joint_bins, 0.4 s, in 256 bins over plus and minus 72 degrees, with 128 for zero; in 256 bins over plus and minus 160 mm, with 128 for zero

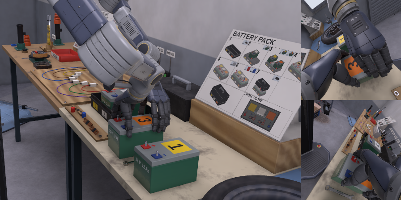R joints 50 52 -119 91 84 -48 -67, 314 -54 91, 0 -1 -100, -27 96 0, 93, tips 17 -1 125, 20 107 122, 3 106 125, -13 106 121, -28 101 104. L joints 25 64 -121 77 100 -25 -31, 396 -20 92, -17 -4 -98, -27 96 0, 94, tips 14 3 125, 21 -107 122, 3 -107 125, -13 -108 121, -28 -102 103. Torso joints 734. Base. Camera 150 -1063 534, 22 92 -32, 97 -22 6

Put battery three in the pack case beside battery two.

128 128 128 129 128 128 128 210 128 128 128 128 128 128 128 128 128 128 128 128 128 128 128 128 129 128 129 128 128 129 212 128 128 128 128 128 128 128 128 128 128 128 128 128 128 128 128 128 128 128
